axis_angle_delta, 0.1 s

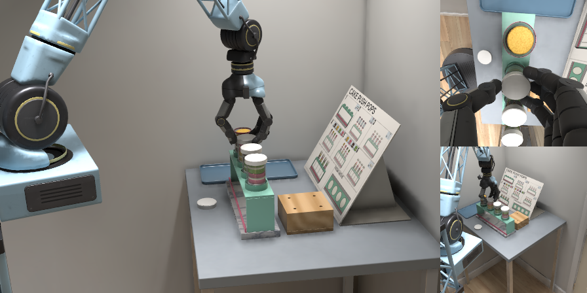R 626 177 204, 0 0 -100, 96 -27 0, 49, tips 0 -33 175, 30 25 176, 0 39 178, -30 25 176. Base. Camera -34 -1367 761, 34 88 -33, 93 -37 -4

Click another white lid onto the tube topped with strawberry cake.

position: 0.0 0.0 -0.9; rotation: 0.10 0.99 -0.04 0.3; gripper: 3.4; thumb: 0.0 2.1 -0.6; index: 0.0 -0.5 -0.1; middle: 0.0 -2.2 -0.4; ring: 0.0 -0.5 -0.1
base: 0.0 0.0 0.0
